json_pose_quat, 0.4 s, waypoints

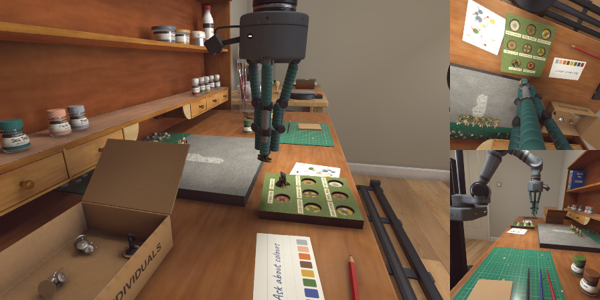R 550 33 108, 3 1 -100, -86 51 -2, 14. Base. Camera 489 464 245, 28 -90 -32, -96 -29 -2
{"arm": {"position": [0.550, 0.033, 0.108], "rotation": [0.014, -0.495, 0.869, -0.004], "gripper": 0.014}, "base": [0.000, 0.000, 0.000]}

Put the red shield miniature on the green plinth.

{"arm": {"position": [0.518, 0.052, 0.070], "rotation": [-0.005, -0.345, 0.939, -0.003], "gripper": 0.010}, "base": [0.000, -0.001, 0.000]}
